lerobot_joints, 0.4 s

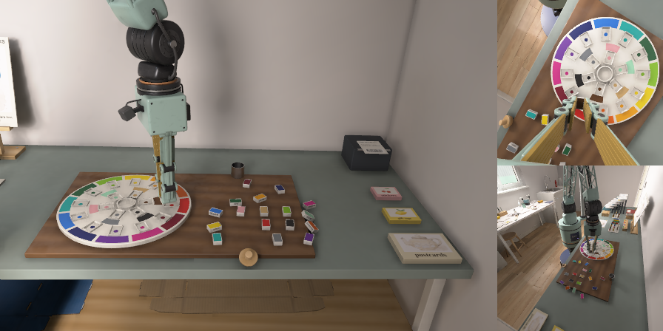R joints 5 28 125 -3 27 24, 626 -62 76, 1 -2 -100, 45 89 -2, 18. Torso joints 51. Base. Camera 68 -699 566, 72 53 -45, 61 -79 5
{"j1.pos": 5.2, "j2.pos": 27.8, "j3.pos": 125.1, "j4.pos": -3.1, "j5.pos": 26.7, "j6.pos": 24.5, "grip.pos": 10, "t1.pos": 50.7, "forward.pos": 0.0, "left.pos": 0.0, "turn_left.pos": 0.0}

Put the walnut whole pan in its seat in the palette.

{"j1.pos": 0.5, "j2.pos": 27.9, "j3.pos": 126.6, "j4.pos": -0.1, "j5.pos": 25.7, "j6.pos": 33.1, "grip.pos": 7, "t1.pos": 50.7, "forward.pos": -0.1, "left.pos": 0.2, "turn_left.pos": 0.0}
